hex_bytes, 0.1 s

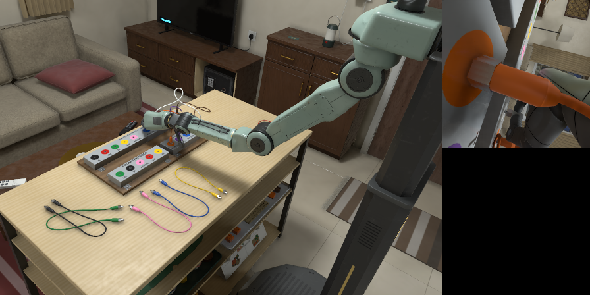R -231 863 1381, -15 42 89, -99 -3 -16, 0, tips 22 42 129, 25 66 131, 8 54 76, -13 52 68. Base. Camera 931, 5 58 81, 100 -9 0

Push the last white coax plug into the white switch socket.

800800800800800800FFF800800800800800800800800800800800800800800800
